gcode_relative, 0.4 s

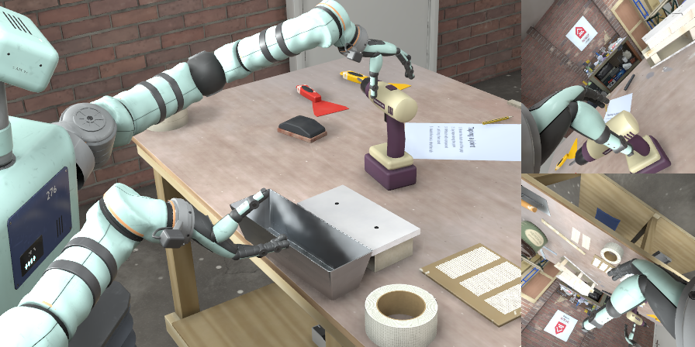R 515 -63 289, 84 47 27, 16 28 -95, 81, tips 13 -9 104, 18 87 105, 3 87 105. L 605 556 254, 21 12 -97, -72 -65 -24, 78, tips 13 6 104, 18 -84 105, 3 -85 105. Camera 777 -921 823, -27 85 -46, 96 26 -7

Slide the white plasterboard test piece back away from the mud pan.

T1 G91 G1 X0.0 Y-0.3 Z0.0
T2 G91 G1 X22.5 Y-84.2 Z-30.4 A3.4 B1.1 C-0.1 S74.0
T2 M100 (thumb) 0.1 2.2 0.0
T2 M100 (index) 0.0 -0.9 0.0
T2 M100 (middle) 0.3 1.2 0.0
